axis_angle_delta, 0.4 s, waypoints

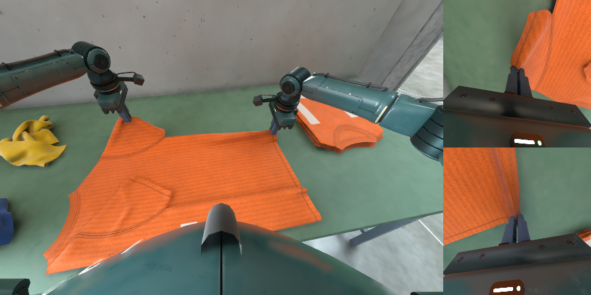R 581 -191 853, 18 3 -98, 98 12 18, 5. L 583 325 910, 14 3 -99, -98 -12 -14, 3. Base. Head 0 48. Camera 108 0 1283, 67 0 -74, 0 -100 0

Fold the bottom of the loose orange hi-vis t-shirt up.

right position: -1.4 -0.3 1.2; rotation: 0.23 -0.94 -0.26 5.5; gripper: 0.7
left position: -3.8 -0.7 3.4; rotation: 0.12 -0.04 -0.99 0.2; gripper: 0.5
base: 0.0 0.0 0.0
